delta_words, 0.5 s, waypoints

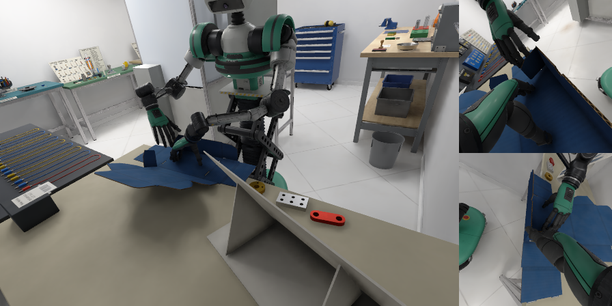R -351 467 993, -10 98 15, 57 18 -80, 15, tips 69 88 87, 29 112 119, 5 124 124, -19 117 118, -43 99 102. L -230 518 842, -3 100 1, 85 3 -52, 96, tips 16 11 122, 21 -106 124, 4 -105 125, -13 -107 122, -28 -104 102. Base. Camera 1333, -6 51 86, 99 11 0

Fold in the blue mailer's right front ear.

R right 15 up 23 near 18 tipaway 1 tipleft 1 open 3t500500500i501506497m500500500r500500500l500500500 L right 3 down 10 tipright 1 close 9t500496501i500501500m501505501 B500500500
